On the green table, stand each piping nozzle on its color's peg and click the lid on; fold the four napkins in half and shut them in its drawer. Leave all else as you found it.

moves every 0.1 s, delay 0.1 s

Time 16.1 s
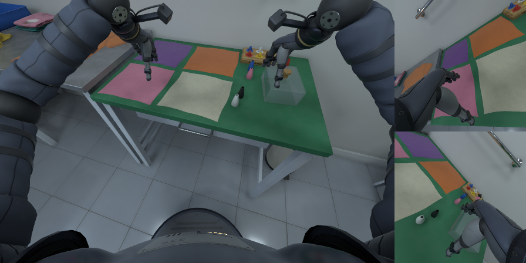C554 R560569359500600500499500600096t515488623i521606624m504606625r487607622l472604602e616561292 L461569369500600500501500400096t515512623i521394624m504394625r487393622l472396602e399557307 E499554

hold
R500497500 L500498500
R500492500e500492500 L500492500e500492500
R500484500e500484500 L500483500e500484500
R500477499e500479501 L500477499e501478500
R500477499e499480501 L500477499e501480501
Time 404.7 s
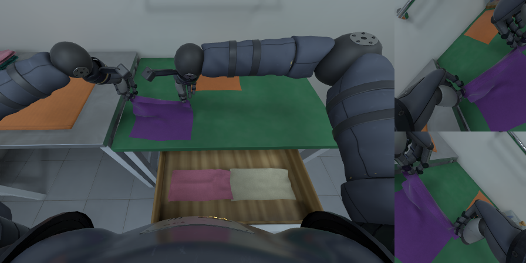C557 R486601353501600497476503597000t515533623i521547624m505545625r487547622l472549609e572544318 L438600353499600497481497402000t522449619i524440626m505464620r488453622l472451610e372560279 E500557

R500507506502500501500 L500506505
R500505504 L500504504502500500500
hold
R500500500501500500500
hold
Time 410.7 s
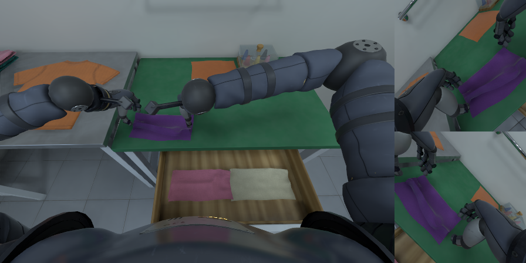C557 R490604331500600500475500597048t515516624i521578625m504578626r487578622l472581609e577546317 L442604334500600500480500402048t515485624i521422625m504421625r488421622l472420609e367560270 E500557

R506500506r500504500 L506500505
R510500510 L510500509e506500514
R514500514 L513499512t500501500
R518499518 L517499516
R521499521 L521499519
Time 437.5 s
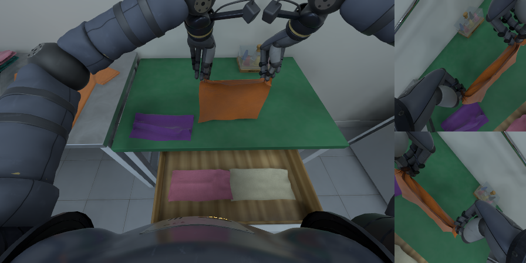C557 R554574347506596474479527594000t514538622i521550625m503554624r487547622l473549610e618533288 L506575347495596473480473406000t519450619i522443627m505461621r488453622l472417610e429548320 E500557

R504496465494500499500 L504496466494500502500e498479498
R503498468495500499500t507534482 L503498468494500501500e496480497
R502499472495499499500 L502499472495500501500e497483497
R501500476495499499500 L501499476496500501500e498490498
R501500481496500499500 L501500480496500500500
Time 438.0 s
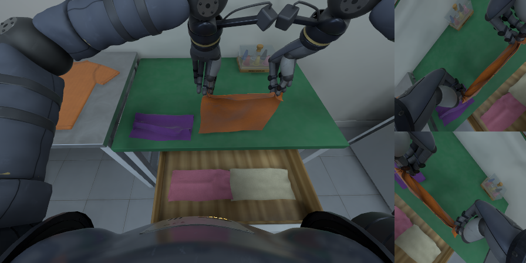C557 R555573328508593464479537590000t514538622i521550626m503554624r487547622l473549610e624532280 L508573328492593464481463409000t519450619i522443627m505461621r488453622l472417610e428536318 E500557

R501500485497500499500m501490495 L501500484496500500500
R501500489497500499500 L501500489e501498500
R500500492 L500500493e500494499
L500500497499500501500e499494499
R500500499t509528484m501496498
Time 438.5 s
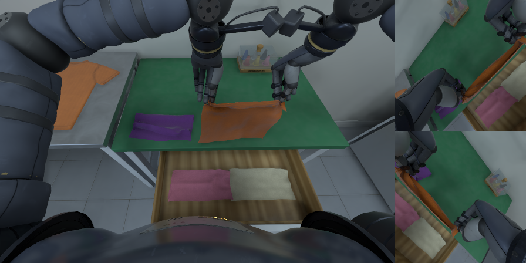C557 R556573322509591461479541589000t513548619i521543623m503550622r487547622l473549610e625532278 L508573322492592461481460410000t519450619i522444627m505461621r488453622l472417610e428535318 E500557

Rt507523486i497483490
Rt507523487 L500500500
Rm501492497
Ri498487492r500504500l500504500
Rt507523486
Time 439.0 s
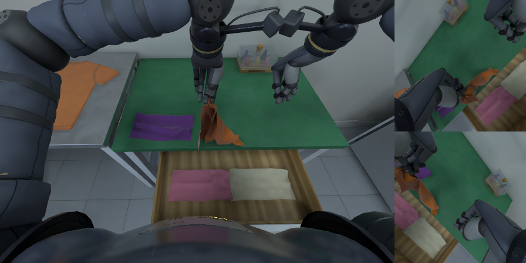C557 R556573322509591460479541589000t512549619i521542623m503551623r487547622l473549610e625532278 L508573322491591460481459411000t519450619i522444627m505461621r488453622l472417610e428535318 E500557

hold
Rt506518489i499490494m501493497
Rt504511494i500494497m501496498
Rt503503498i501498500m501498500
Rt501495501i501503502m500500501
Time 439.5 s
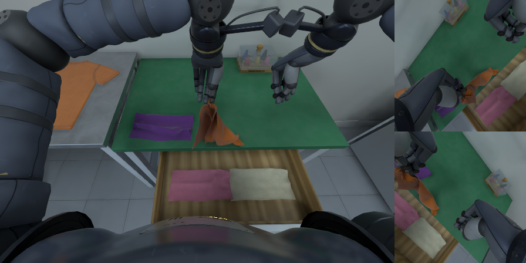C557 R556573322509591460479541589000t514550619i524543623m504552624r487551622l473553610e625532278 L508573322491591460481459411000t519450619i522444627m505461621r488453622l472417610e428535318 E500557

Rt499488503i499507503m500502502
Ri500505502
Rm500502501
Rt501493502
Rt501499500i500499500
